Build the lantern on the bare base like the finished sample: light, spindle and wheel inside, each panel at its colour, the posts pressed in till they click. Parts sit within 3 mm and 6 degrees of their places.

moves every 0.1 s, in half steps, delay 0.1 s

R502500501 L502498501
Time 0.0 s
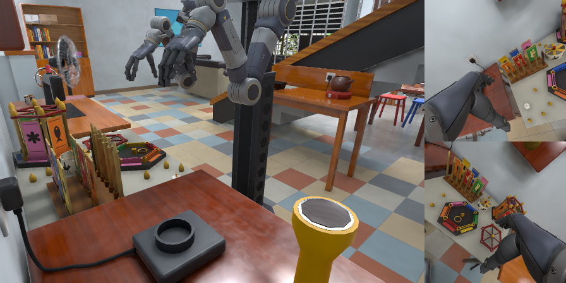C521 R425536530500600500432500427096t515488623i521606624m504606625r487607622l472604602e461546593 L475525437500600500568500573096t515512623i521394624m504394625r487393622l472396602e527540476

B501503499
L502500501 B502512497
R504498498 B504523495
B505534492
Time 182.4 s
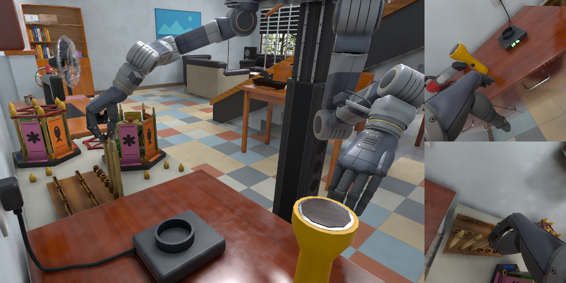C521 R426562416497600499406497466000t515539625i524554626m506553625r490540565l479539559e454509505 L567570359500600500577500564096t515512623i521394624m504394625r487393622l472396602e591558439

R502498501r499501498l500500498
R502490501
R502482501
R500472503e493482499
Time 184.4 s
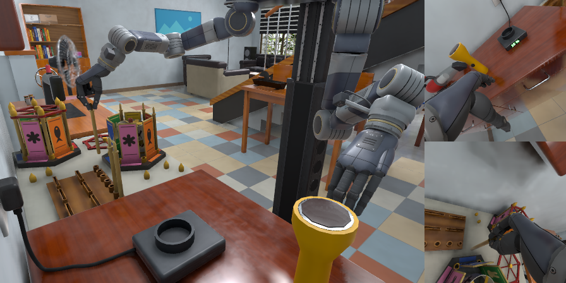C521 R397551462497600499402497481000t515540625i524554626m506553625r490541562l479540556e457505541 L566570359500600500577500564096t515512623i521394624m504394625r487393622l472396602e591558439

R475508542500504500500
R480504536
R485502527
R492500519
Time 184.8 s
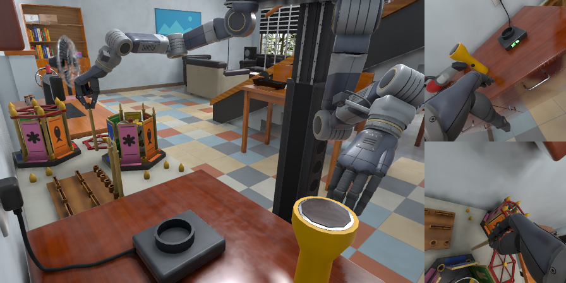C521 R391553471498600499402497483000t515540625i524554626m506553625r490541562l479540556e459506545 L566570359500600500577500564096t515512623i521394624m504394625r487393622l472396602e591558439

R495500512
R499500507
R499500504
R502500501
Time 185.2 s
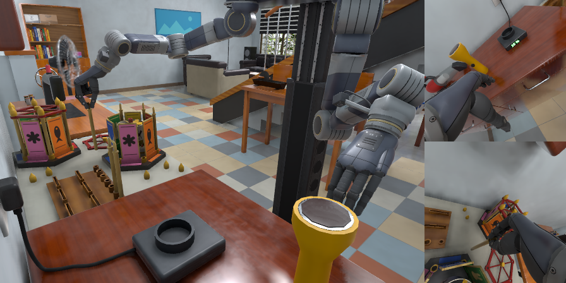C521 R390554474498600499402497483000t515540625i524554626m506553625r490541562l479540556e459506546 L566570359500600500577500564096t515512623i521394624m504394625r487393622l472396602e591558439

hold
hold
hold
hold
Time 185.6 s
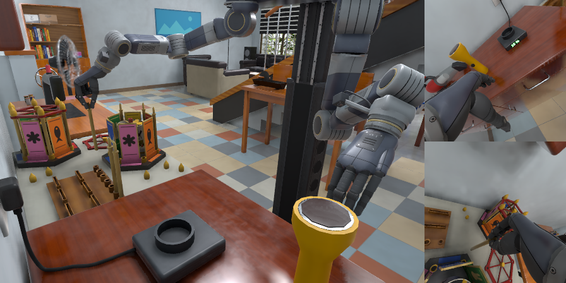C521 R390554474497600499402497483000t515540625i524554626m506553625r490541562l479540556e459506546 L566570359500600500577500564096t515512623i521394624m504394625r487393622l472396602e591558439

hold
hold
R503496500
hold
